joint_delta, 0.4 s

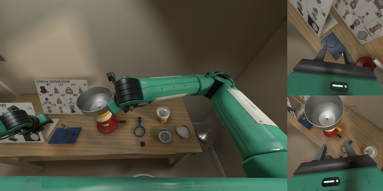R joints 83 9 -79 123 -123 90 60, 432 122 385, 42 36 -83, 74 -66 8, 60. L joints 51 100 -78 126 -135 59 89, 419 571 224, 38 33 -86, 68 -73 2, 56. Torso joints 751. Base. Camera 135 3 763, 70 0 -72, 1 -100 0

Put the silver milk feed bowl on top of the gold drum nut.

R497532506528513504495500 L500500500499500499499500 B500500500
